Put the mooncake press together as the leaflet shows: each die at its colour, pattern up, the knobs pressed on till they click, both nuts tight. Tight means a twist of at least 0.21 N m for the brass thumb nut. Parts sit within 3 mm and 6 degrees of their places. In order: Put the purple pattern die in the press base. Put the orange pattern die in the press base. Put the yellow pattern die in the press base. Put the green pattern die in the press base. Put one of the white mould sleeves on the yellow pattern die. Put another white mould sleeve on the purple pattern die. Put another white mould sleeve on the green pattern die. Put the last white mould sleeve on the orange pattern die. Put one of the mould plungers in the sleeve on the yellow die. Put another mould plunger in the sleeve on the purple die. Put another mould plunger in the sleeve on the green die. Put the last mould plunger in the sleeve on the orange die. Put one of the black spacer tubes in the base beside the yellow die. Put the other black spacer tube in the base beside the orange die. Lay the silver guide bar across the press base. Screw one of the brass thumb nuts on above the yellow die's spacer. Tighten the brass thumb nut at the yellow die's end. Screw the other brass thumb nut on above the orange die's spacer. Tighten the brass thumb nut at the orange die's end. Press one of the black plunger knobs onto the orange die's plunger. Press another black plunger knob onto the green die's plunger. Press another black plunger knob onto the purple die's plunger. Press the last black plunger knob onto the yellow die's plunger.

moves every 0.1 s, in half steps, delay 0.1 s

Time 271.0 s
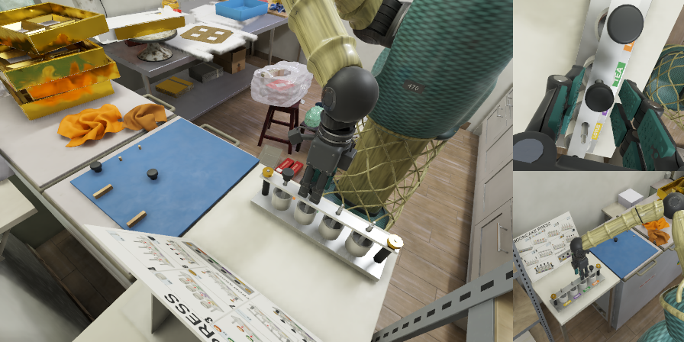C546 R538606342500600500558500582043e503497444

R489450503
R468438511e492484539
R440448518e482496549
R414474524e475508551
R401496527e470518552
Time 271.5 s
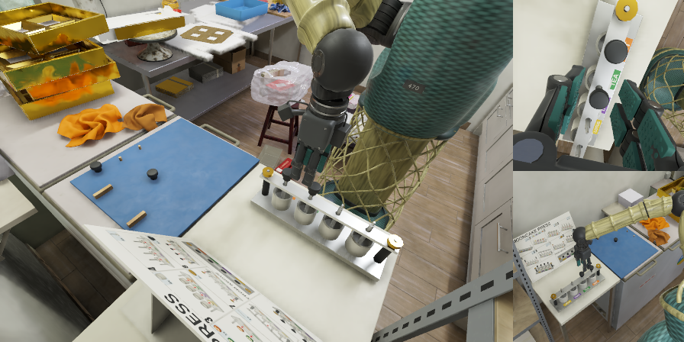C546 R526594345500600500558500582043e500494454

R398502528e469524550
R398506528e472524547
R398512528e475526541
R400522529e477528535
R401528527e477530533
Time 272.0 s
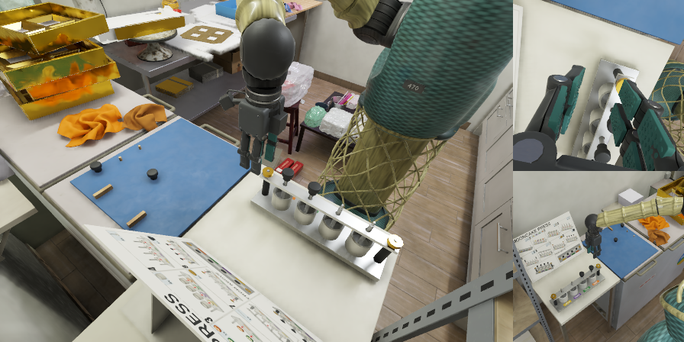C546 R499597353500600500557500582043e492501467

R403530527e478532530
R403530527e479534526
R403530527
R403530527
R403528527
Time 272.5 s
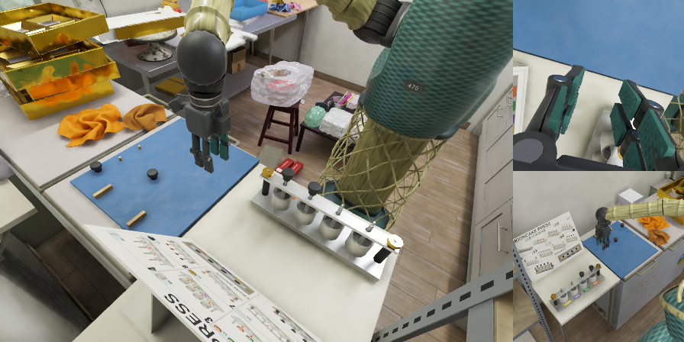C546 R472605360501600500558500582043e487510473

R403528527e484536515
R403530527e483542512
R403530527
R403534525
R407538524
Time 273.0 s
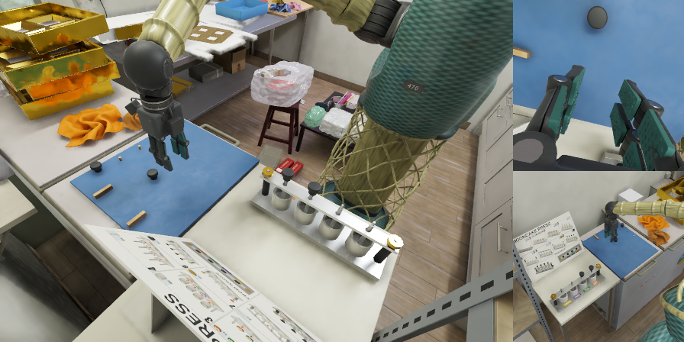C546 R445613368501600500558500582043e483520476

R420540521
R438538518e491536496
R460526511
R484512504
R500500500
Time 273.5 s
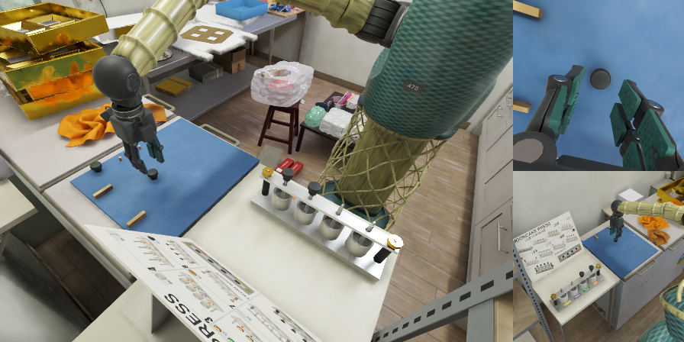C546 R430622372500600500558500582043e481527474

hold
hold
R501518502500500500504
R501536504
R501548504
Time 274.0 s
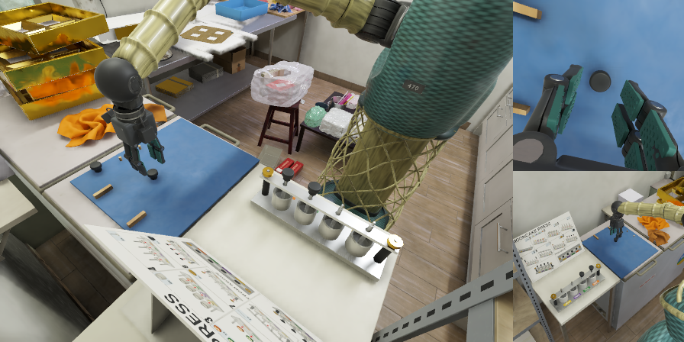C546 R430625372500600500558500582047e481528474

R502546500
R502538499
R502526500
R502512500
hold
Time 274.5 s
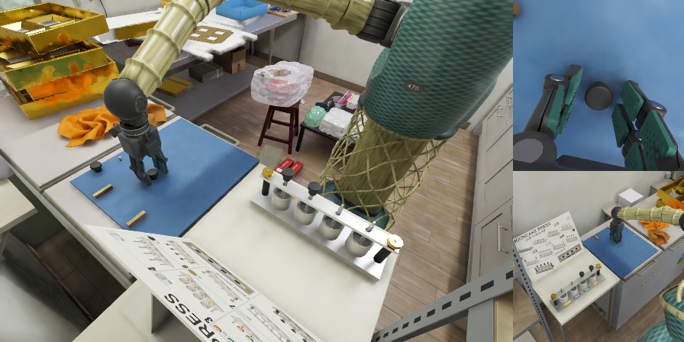C546 R430634373500600500558500582047e480532472

hold
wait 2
R500498498500500500460
R502498499500500500460
R502498500500500500460
R502498500500500500473
